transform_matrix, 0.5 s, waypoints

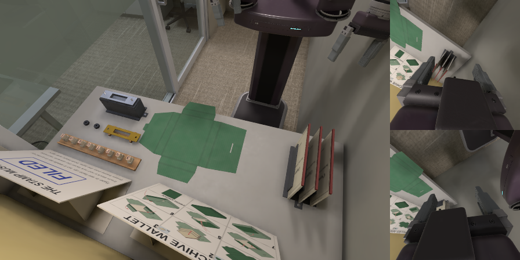R 308 -167 295, 11 33 -94, -95 30 -1, 94. L 402 251 262, 34 -14 -93, -35 90 -26, 94. Base. Camera 1060 78 722, -46 -31 -83, -41 91 -11
right matrix: -0.280 -0.953 0.113 0.308 -0.895 0.302 0.329 -0.167 -0.348 -0.009 -0.937 0.295; gripper: 0.094
left matrix: -0.871 -0.351 0.343 0.402 -0.416 0.899 -0.136 0.251 -0.261 -0.261 -0.929 0.262; gripper: 0.094
base: 0.000 0.000 0.000

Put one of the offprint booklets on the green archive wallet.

right matrix: -0.281 -0.953 0.110 0.310 -0.893 0.302 0.334 -0.170 -0.352 -0.005 -0.936 0.293
left matrix: -0.872 -0.351 0.341 0.404 -0.414 0.901 -0.132 0.248 -0.261 -0.256 -0.931 0.262
base: 0.065 -0.085 0.116
